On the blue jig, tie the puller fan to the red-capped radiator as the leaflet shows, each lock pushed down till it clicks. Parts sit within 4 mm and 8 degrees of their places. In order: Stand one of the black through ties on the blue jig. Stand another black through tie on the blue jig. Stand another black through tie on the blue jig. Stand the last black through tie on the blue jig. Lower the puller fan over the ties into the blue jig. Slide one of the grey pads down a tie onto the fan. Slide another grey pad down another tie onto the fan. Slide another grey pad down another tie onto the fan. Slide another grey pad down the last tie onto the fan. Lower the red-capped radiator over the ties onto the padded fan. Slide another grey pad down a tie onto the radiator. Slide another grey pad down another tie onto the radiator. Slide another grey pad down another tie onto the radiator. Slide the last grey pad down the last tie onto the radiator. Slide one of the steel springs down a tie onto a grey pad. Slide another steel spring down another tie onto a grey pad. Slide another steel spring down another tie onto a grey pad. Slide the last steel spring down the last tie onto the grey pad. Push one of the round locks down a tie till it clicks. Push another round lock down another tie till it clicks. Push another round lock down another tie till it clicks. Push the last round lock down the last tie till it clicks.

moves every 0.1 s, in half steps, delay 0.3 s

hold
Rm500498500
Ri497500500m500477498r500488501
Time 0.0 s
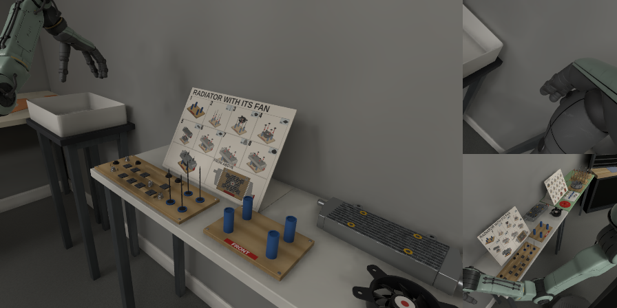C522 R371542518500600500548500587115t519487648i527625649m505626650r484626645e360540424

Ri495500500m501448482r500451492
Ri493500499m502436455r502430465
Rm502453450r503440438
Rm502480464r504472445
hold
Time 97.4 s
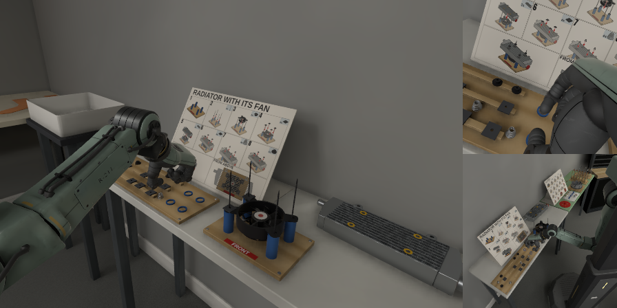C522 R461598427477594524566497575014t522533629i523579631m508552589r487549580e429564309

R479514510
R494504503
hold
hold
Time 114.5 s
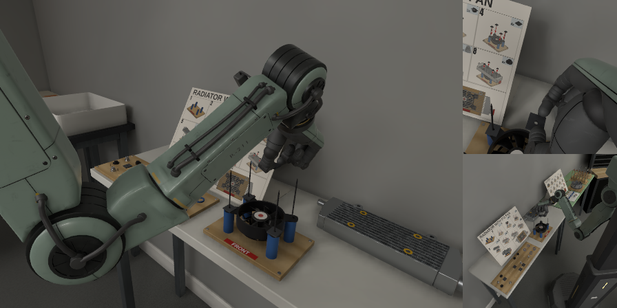C522 R532568394473593524573503568008t523536629i524573631m508554578r487550570e458560328

R519498495
hold
R498500500500500498500
hold
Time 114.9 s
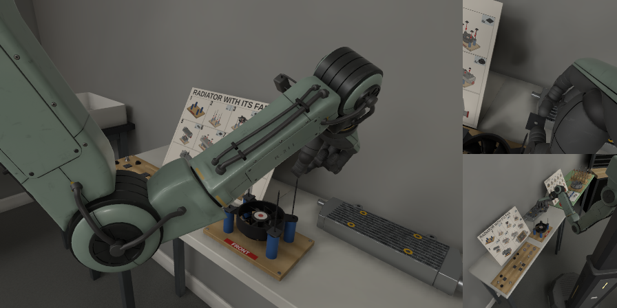C522 R545568391473593524572503570008t523536629i524573631m508553578r487550570e470556329

hold
hold
R492506499498500498500
R482512499498498498500
R484516499498498500500
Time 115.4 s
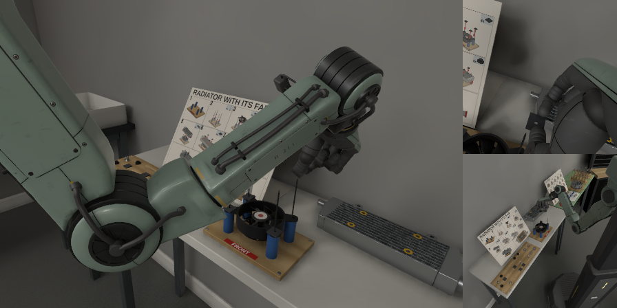C522 R545568391473594523572503570008t523536629i524573631m508553578r487550570e470556329

R492516499
R498516498
R500516500
R500520500
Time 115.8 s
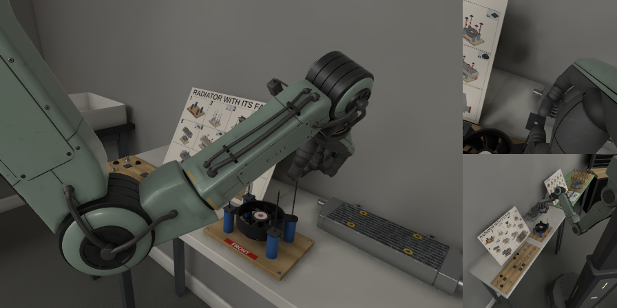C522 R543570391474594522571504570008t523536629i524573631m508553578r487550570e468557329

R500528500
R500542500500500498500
R500554500
R500560500
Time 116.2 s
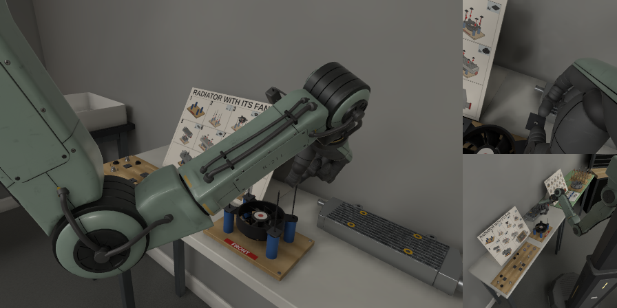C522 R542574390473594522571504570008t523536629i524573631m508553578r487550570e466557328

R500562500
R500558500
R500552500
R500536500
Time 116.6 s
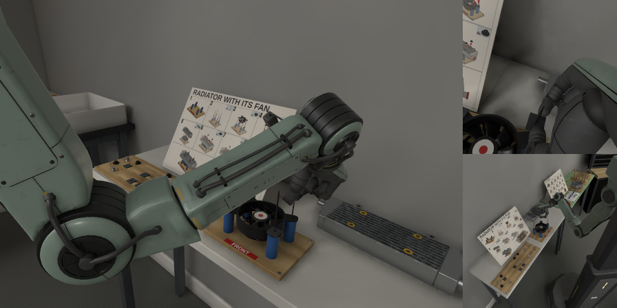C522 R542585391474594521571504571008t523536629i524573631m508554578r487550570e462559327

R500522500
R500510500
hold
hold
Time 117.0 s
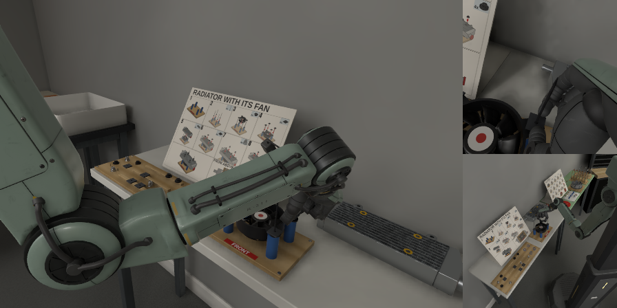C522 R542596391474594521571504570008t523536629i524573631m508554578r487550570e460560326

R500500500
hold
hold
hold
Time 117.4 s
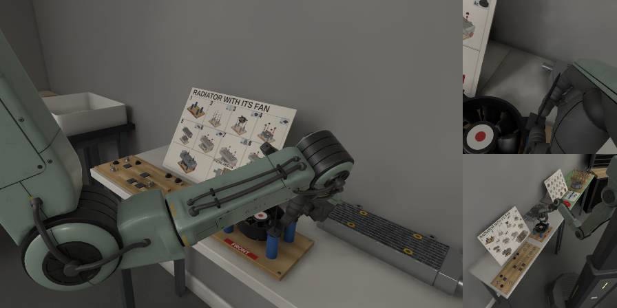C522 R542597391474594522571503570008t523536629i524573630m508553578r487550570e459560326

Rt500502498i500498499
Rt500501500i500499500
Rt500499500i500501500
hold
Rt500498500i500502500
Rt500498500
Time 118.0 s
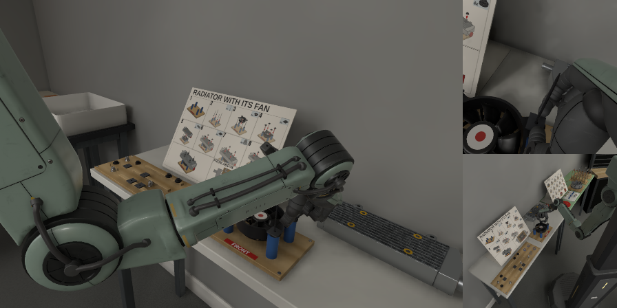C522 R542597390474594522571503570009t523536629i524573631m508554578r487550570e459560326

Rt500497500i499504500
Rt500498500i499504500
Rt500499500i499504500
Rt500501500i500503500m500499504r500499504
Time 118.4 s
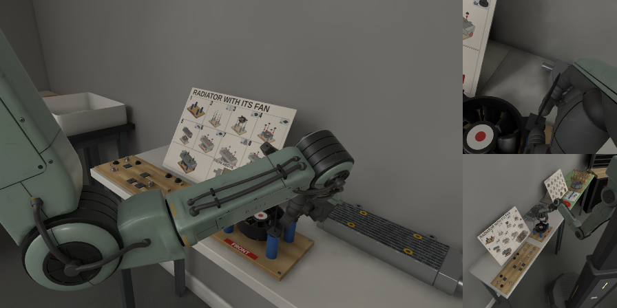C522 R542597390474594521571503570012t523533629i524574630m508553578r487550570e459560326

R500492500m500500507r500499506
R500472500m500499509r500499507
R500446500m500500507r500499506
R500422500
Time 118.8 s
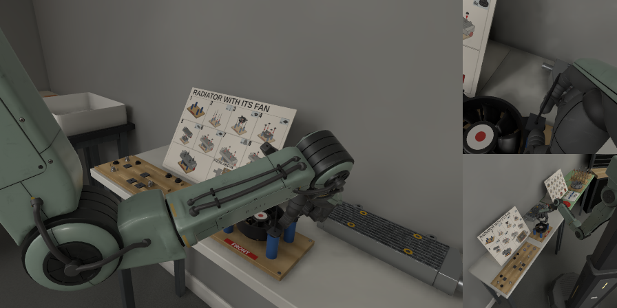C522 R542597391474594521571504570015t522532629i523579630m508553580r487549572e459560326

R500406500m500500502
R500404500r500500501
R500414500
R500436500m500500501
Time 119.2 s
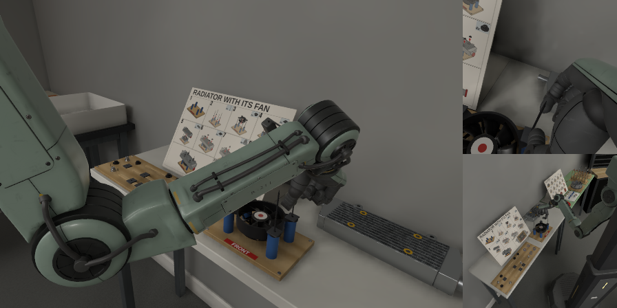C522 R542583390475594522571503570014t522533629i523580630m508553588r487548579e461559327

R500458500
R500482500
hold
hold
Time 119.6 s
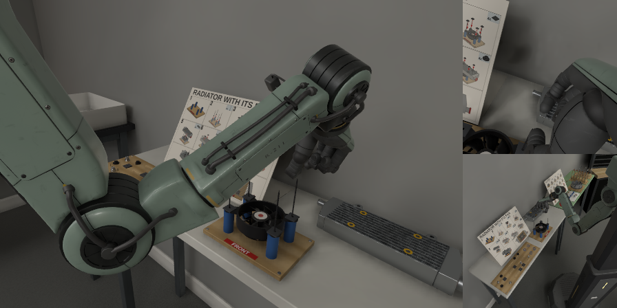C522 R542567390475594522571503570014t522533629i523580630m508552589r487548579e468557329

Ri499501501
Rt500490509i498516506m499504510r500500504
Rt500465517i499535507m497525535r499506524
Rt497439507i502556500m497569544r496543552
Rt496439491i505551494m498591526r494588545
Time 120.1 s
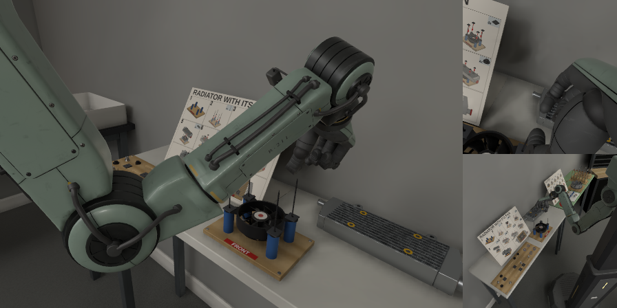C522 R542565390474594521571503570015t522533629i523581631m508552590r487548580e469556329

Rt495459482i505535490m500572504r497597517
Rt499481486i503520491m500536493r502567491
Rt501494494m500515494
Rt502498497m500508496r502509494
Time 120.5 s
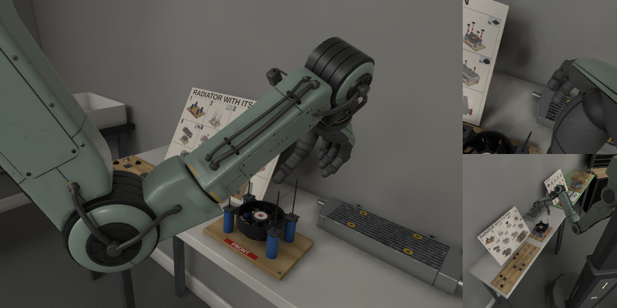C522 R542565390474594521571503570115t520468637i525641633m505630636r481609637e469556329

hold
R502500500t500505505i501499502m500498502r500499502
R514502501t500511510i501495505m500494506r500494506
R531506503498500498500t500511510i500492508m500491509r500491509
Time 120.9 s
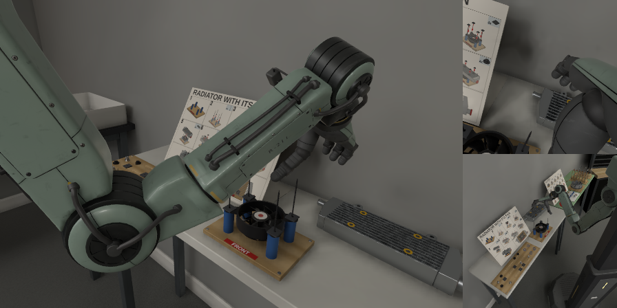C522 R542565390474594522571503570115t520457627i527655626m505655627r484655623e469556329

R554524505495500495500t500509506i500490509m500489509r500489509
R572542505492500491500t500509505i500489509m500489509r500489509
R578550506490500488500t500508504i500489509m500489508r500489509
R580552506489500484500i500489508m500490507r500490507
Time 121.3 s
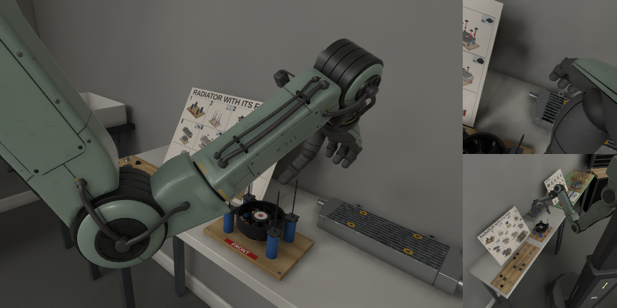C522 R547567391475595520571504570115t520467636i527649632m505648635r484649630e472555330

R581552508489500482500t500503502i500495504m500495504r500495503
R579552508489500482500t500502501i500495503m500497502r500496502
R581552508489500482500t500503502
R581552508489500482500t500500501i500496502m500498501
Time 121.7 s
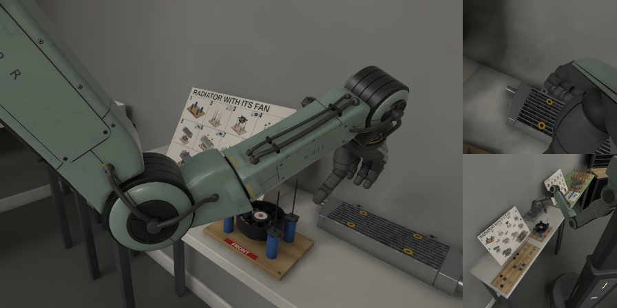C522 R565578392483598512571503571115t520476641i527636643m505635645r484635640e479551333

R576550507489500484500t500499499i500496502m500497501
R570546506492500487500t500498499i500500499m500499500
R556536504496500489500t500502501i500501499m500501500
R539524503
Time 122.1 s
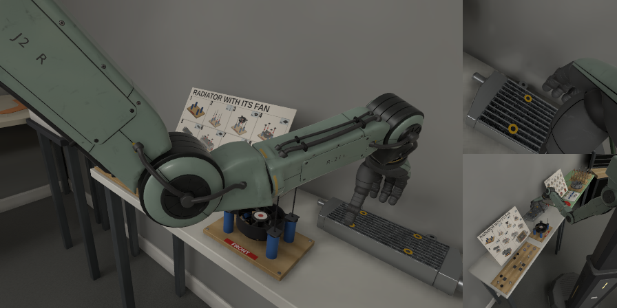C522 R584590393494600503570502571115t520478643i527632645m505633646r484633641e488545337

R518510501m500501500
hold
R498500500500500498500
hold
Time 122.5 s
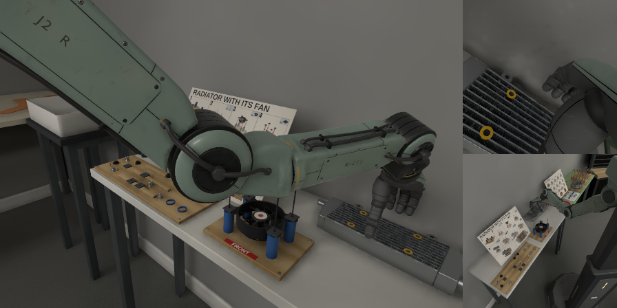C522 R595597394499600500570501571115t519479643i527632645m505633646r484633641e496537340

hold
R502500500
R502502500
R500520500
